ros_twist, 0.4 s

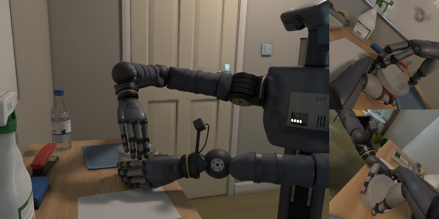R 498 -390 89, -1 2 -100, 66 75 1, 96, tips 16 -9 124, 22 103 125, 4 103 125, -13 100 121, -28 97 106. L 508 -390 49, -29 -93 -22, -95 30 0, 90, tips 14 8 124, 21 -97 125, 4 -97 126, -12 -98 122, -28 -92 108. Camera 1076 29 340, -85 -50 -20, -51 86 1

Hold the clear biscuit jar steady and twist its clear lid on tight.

right_twist: {linear: {x: 0.013, y: 0.006, z: -0.001}, angular: {x: 0.01, y: 0.01, z: -1.66}}
right_gripper: {position: 0.082}
right_thumb: {thumb_x: 0.000, thumb_y: 0.000, thumb_z: 0.000}
right_index: {index_x: 0.000, index_y: 0.000, index_z: 0.000}
right_middle: {middle_x: 0.000, middle_y: 0.000, middle_z: 0.000}
right_ring: {ring_x: 0.000, ring_y: 0.000, ring_z: 0.000}
right_little: {little_x: 0.000, little_y: 0.000, little_z: 0.000}
left_twist: {linear: {x: 0.000, y: 0.000, z: 0.000}, angular: {x: 0.00, y: 0.00, z: 0.00}}
left_gripper: {position: 0.075}
left_thumb: {thumb_x: 0.000, thumb_y: 0.000, thumb_z: 0.000}
left_index: {index_x: 0.000, index_y: 0.000, index_z: 0.000}
left_middle: {middle_x: 0.000, middle_y: 0.000, middle_z: 0.000}
left_ring: {ring_x: 0.000, ring_y: 0.000, ring_z: 0.000}
left_little: {little_x: 0.000, little_y: 0.000, little_z: 0.000}
